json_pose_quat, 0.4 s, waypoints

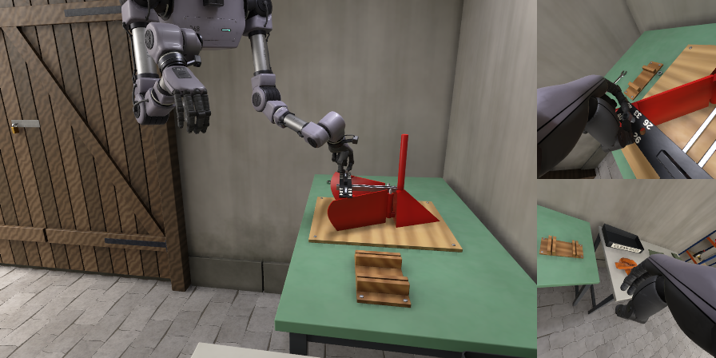R 474 -290 395, 0 0 -100, 100 0 0, 27, tips 15 26 125, 22 68 126, 5 68 125, -13 68 121, -33 69 109. L 394 349 137, 1 0 -100, 36 -93 0, 5, tips 14 -32 108, 22 -59 109, 5 -45 63, -12 -43 56, -28 -40 51. Base. Camera 1238 -679 516, -75 59 -29, 62 78 -3
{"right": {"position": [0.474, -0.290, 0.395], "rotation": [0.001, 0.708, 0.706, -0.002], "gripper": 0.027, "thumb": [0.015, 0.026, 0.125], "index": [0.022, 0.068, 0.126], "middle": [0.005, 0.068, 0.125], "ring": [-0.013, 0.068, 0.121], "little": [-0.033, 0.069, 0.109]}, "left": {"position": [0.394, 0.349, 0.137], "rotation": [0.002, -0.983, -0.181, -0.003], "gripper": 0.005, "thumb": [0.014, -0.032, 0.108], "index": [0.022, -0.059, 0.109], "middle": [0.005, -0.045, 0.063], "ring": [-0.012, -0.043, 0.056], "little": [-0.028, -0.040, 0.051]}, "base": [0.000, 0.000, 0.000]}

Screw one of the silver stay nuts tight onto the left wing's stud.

{"right": {"index": [0.023, 0.068, 0.126], "ring": [-0.013, 0.069, 0.122], "little": [-0.033, 0.068, 0.109]}, "left": {"position": [0.393, 0.346, 0.134], "rotation": [0.002, -0.880, -0.474, 0.000], "gripper": 0.000, "thumb": [0.015, -0.038, 0.106], "index": [0.021, -0.052, 0.105]}}
